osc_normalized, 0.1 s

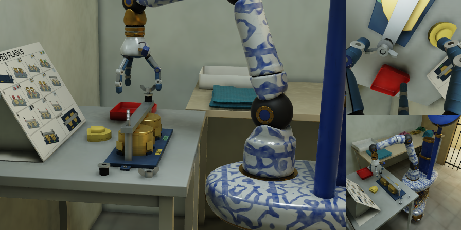R 455 -163 150, 0 0 -100, 100 -3 0, 125, tips 0 -70 147, 61 35 147, -61 35 147. Base. Camera 222 1305 420, 8 -97 -24, -100 -8 2

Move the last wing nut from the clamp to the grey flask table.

[-0.007, -0.002, -0.003, 0.000, 0.000, 0.000, -0.73, 0.000, 0.020, 0.000, -0.013, -0.007, 0.000, 0.013, -0.010, 0.000, 0.000, 0.000, 0.000]
